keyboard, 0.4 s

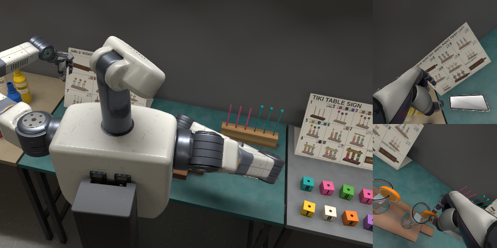R 66 1091 989, 1 100 0, 27 -1 96, 0, tips 16 39 124, 16 56 125, 6 45 62, -10 43 56, -22 42 51. L -438 967 1222, 0 100 0, -24 0 -97, 27, tips 15 -18 124, 15 -76 126, 7 -44 74, -10 -40 66, -21 -39 59. Base. Camera 1281, 5 71 70, 100 -7 0

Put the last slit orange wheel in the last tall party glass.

R> z3 thumb 0 -13 3 index -2 14 3 L> x1
